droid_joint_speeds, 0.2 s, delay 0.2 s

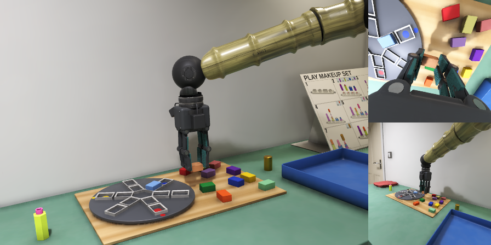R joints 111 24 61 83 113 74 66, 852 -73 82, -1 -1 -100, -28 -96 1, 35. Torso joints 499. Camera 142 492 371, 78 -59 -20, -61 -79 -5

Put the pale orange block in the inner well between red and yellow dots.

[-0.10, -0.33, 0.12, -0.23, 0.02, 0.06, -0.47, 0.77, 0.000]
